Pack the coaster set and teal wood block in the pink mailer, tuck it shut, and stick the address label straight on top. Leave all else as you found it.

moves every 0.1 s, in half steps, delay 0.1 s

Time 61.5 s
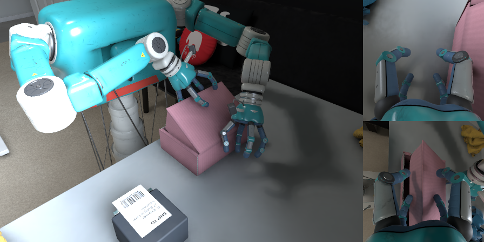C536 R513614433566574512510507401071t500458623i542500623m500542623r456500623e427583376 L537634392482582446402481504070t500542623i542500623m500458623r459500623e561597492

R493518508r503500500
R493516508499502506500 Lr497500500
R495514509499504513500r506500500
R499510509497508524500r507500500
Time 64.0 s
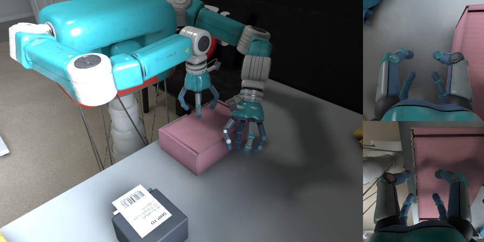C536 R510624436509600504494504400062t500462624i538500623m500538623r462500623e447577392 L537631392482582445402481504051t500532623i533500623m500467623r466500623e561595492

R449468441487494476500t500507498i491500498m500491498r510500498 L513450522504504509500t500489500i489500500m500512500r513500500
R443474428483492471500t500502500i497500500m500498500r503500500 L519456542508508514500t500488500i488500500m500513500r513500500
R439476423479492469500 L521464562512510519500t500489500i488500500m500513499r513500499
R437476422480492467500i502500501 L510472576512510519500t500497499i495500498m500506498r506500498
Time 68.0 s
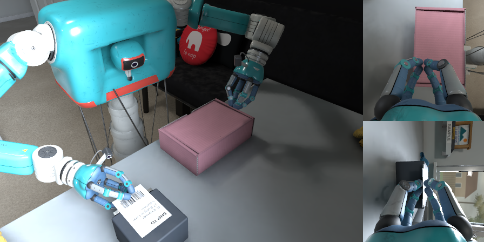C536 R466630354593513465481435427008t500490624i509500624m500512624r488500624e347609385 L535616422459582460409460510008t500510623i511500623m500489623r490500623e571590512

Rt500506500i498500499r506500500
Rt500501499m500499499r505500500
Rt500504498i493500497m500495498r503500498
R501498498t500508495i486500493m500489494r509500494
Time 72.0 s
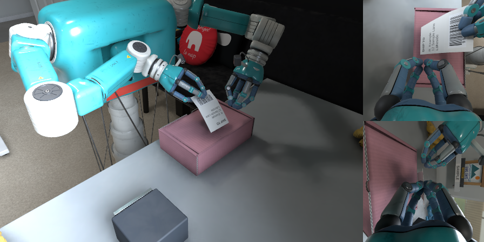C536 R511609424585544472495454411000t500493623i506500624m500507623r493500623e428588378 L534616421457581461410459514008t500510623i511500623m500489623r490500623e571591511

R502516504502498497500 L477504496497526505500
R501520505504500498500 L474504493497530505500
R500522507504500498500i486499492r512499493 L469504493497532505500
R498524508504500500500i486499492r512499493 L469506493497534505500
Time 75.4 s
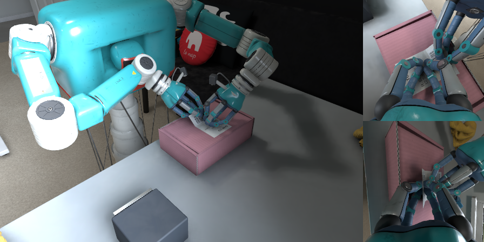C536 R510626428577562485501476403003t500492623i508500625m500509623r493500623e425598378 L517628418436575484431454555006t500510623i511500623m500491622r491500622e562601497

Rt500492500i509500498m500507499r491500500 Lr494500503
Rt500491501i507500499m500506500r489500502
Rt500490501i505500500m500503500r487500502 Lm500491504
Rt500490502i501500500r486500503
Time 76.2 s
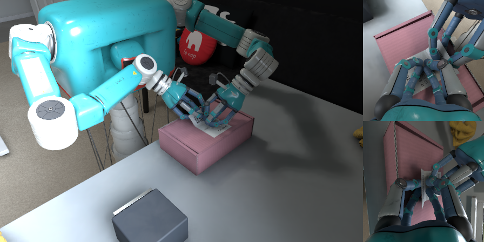C536 R510626427577562485500476403015t500487621i515500623m500515623r489500620e425598378 L517628418436575484431453555006t500510623i511500623m500491623r490500623e562601497

Rt500509496i485500492m500485492r511500495
Ri489500494m500489494 Lr492500503
Rt500508497i494500497m500494497r509500496 Lm500489504
Rt500506498i496500499m500496499r506500497
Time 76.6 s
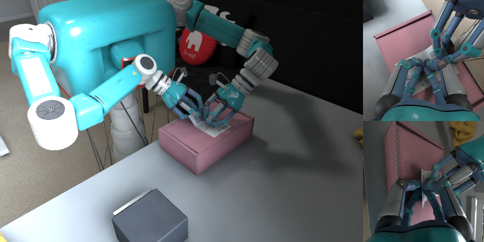C536 R510626428577562485500476403005t500488621i506500619m500507619r491500620e425598378 L517628418436575484431453555006t500510623i511500623m500491623r490500623e562601497

Rt500503499i499500500m500498500r504500499
Rt500501499i501500500m500500501r501500499 Lm500489504r492500503
Rt500499500i502500501m500502501r499500501
Rt500498500i503500501m500503501r497500501 Lm500488504
Rt500498501i503500502m500503501r496500502 Lr491500503
Rt500497501i503500502m500503501
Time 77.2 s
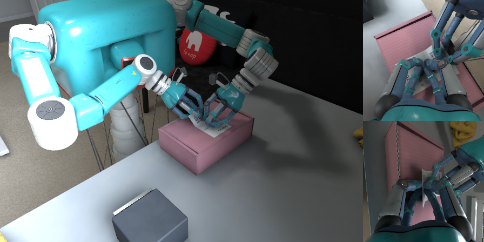C536 R510626428577562485500476403008t500489621i509500621m500510621r491500620e425598378 L517628418436575484431454555007t500510623i511500623m500490623r490500623e562601497

Ri503500501m500503501r496500502 Lm500488505
Rr495500502
Ri502500501m500502501
hold
Rt500498501
Rr497500501
Rr496500501
Lm500488504r493500503
Rr496500502
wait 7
R496498502 Lm500487504r494500503
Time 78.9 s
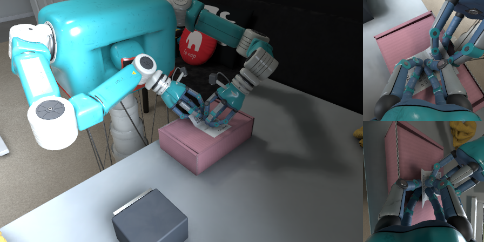C536 R510626428577562485500476403013t500487622i513500623m500513622r489500622e425598378 L517628418436575484431454555008t500510623i511500623m500490623r489500623e562601497

R493496503
R488494504t500499501i501500500
R485492505t500499501i502500500m500501501r496500501
R488490504r497500501e499490497
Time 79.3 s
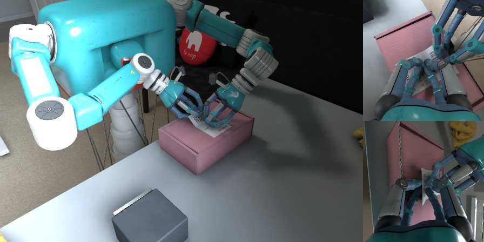C536 R508625429577562485501476403014t500486623i513500623m500513622r487500623e425598378 L517628418436575484431454555008t500510623i511500623m500489623r489500623e562601497

R492492502i501500500
hold
R497498501
hold
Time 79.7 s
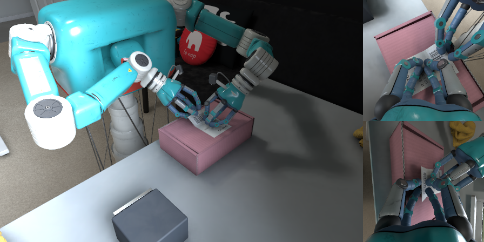C536 R506624429577562485501476403016t500485623i515500623m500514623r485500623e425596378 L517628418436575484431454555008t500510623i511500623m500489623r489500624e562600497

Rr501500500
Lm500489505r495500502
hold
R502498501
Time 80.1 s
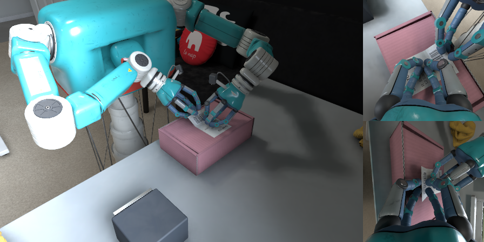C536 R506624429577562485500476403016t500485623i515500623m500514623r485500623e425596378 L517628418436575484431454555008t500510623i511500623m500489623r489500624e562600497

R503498499
L499508502
hold
hold
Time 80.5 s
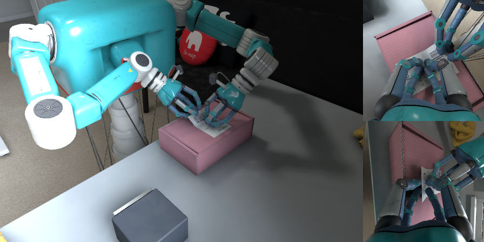C536 R507624429577562485500476403016t500485623i515500623m500514623r486500623e425596378 L517628418436575484431454555008t500510623i511500623m500489624r489500624e562600497

R493496503 L499508502501496498500m500489504
R486492503 L495508504501490498500
R475486499500496500500 L493508508502482497500r496500501
R464480490500492500500 L488508512505476496500m500489503
R454474475500486500500 L483508520505472496500
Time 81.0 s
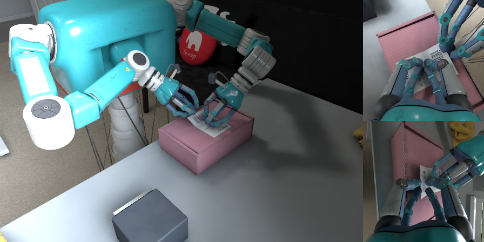C536 R504623429577562486502476403016t500485623i515500623m500514623r486500623e423596377 L517627418439576479426455550009t500510623i511500623m500489624r488500624e563601499

R449468460500482500500e412460456 L478508524505472496500r498500501
R445466448501478503500 L476508525505474496500m500491503
R444466443501476503500 L476508525507474497500m500492503r499500501
R444466443500476500500 L475508527507474497500m500493503
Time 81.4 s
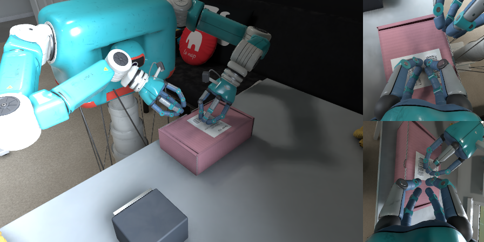C536 R493617422578562495514475404016t500485623i515500623m500514623r486500623e405588369 L513627422447578469417457534010t500510623i511500623m500487624r487500624e566600505

R444466443500476500500 L475508527505476496500r499500500
R444466443500476500500e379424507 L477508526505478496500m500494503r499500500
R445466444500476500500 L480508521505480496500r499500500
R452468452502478501500 L488506512505486499500m500494503r500500501
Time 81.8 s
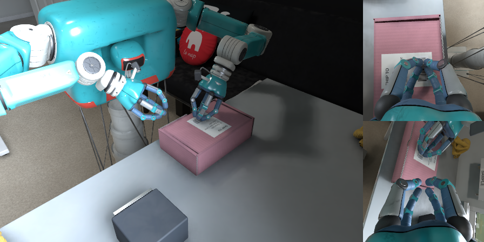C536 R481611410578562509531475408016t500485623i515500623m500514623r486500623e378574367 L509628427455581462411459518010t500510623i511500623m500488623r488500624e568600509

R461472460502482501500 L499506502504492500500r500500501
R476482474500488500500 L511506490m500494503
R487490487 L520506479
R495496497500498500500 L526504472r499500500
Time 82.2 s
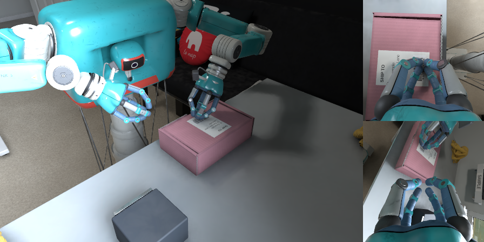C536 R472605401576562520543475413016t500485623i515500623m500514623r486500623e362564372 L509628426458582460409459511007t500510623i511500623m500490623r490500623e568599508

R500498500 L529504471500498500500r498500501
L529504471r497500501
L530502469
L530502469m500490504
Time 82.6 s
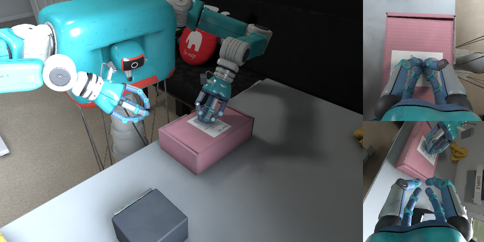C536 R472605401576562520543475413016t500485623i515500623m500514623r486500623e362564372 L514628421458582460409459510006t500510623i511500623m500491622r491500623e567599506

L529504471r496500501
L526504472m500490504
L525504473m500489504
L521504477r496500502
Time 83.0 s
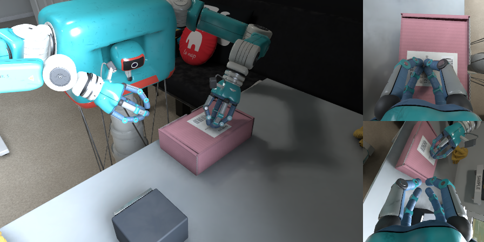C536 R472605401576562520543475413016t500485623i515500623m500514623r486500623e362564372 L520628415459582460409459510006t500510623i511500623m500491623r490500622e566598503

L515506486m500488504
L509506493
hold
Lm500488505
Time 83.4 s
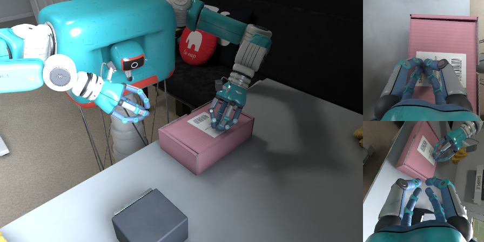C536 R472605401576562520543475413016t500485623i515500623m500514623r486500623e362564372 L523628411459582460409459510007t500510623i511500623m500490623r490500623e565597501

hold
Rt500496500i504500500m500504500r496500500 L503504499t500505500i504500500m500483504r492500502
Rt500488500i512500500m500512500r487500500 L503498502t500513500i513500500m500473503r482500502
Rt500480500i520500500m500520500r479500500 L506488506t500518500i521500500m500462500r470500500
Rt500479500i522500500m500522500r478500500 L511472516t500520500i521500500m500458498r466500498
